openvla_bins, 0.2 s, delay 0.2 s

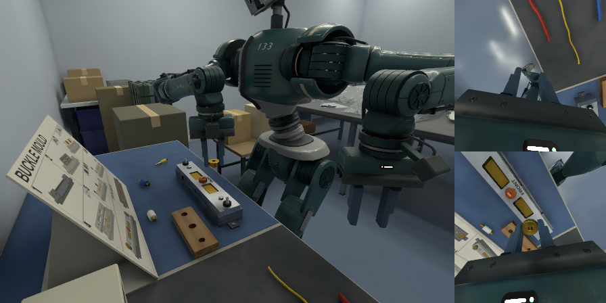R -36 26 634, 4 93 37, 99 -8 10, 29. L 240 113 406, 3 93 36, -98 -3 17, 35. Base. Camera 1188, -3 -93 -36

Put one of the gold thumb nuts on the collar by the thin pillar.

138 150 117 128 122 127 0 128 128 128 128 128 128 82 128 128 128
